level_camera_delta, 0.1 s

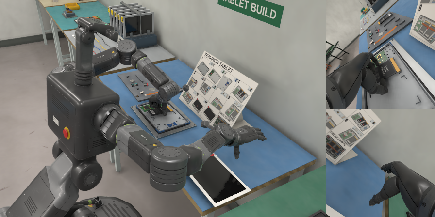R 332 773 922, 37 91 20, 72 -42 55, 96, tips 15 -12 123, 21 106 124, 4 106 125, -13 107 122, -28 104 102. L -8 857 1288, -2 100 7, 47 7 -88, 29, tips 16 -18 107, 16 -79 108, 6 -44 66, -10 -42 58, -21 -41 53. Base. Camera 878, 0 55 84, 100 -1 0

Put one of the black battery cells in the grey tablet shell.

R500500500t500500500 L501501501500500500485t499497499i501505499m500500500r500500500l501500500
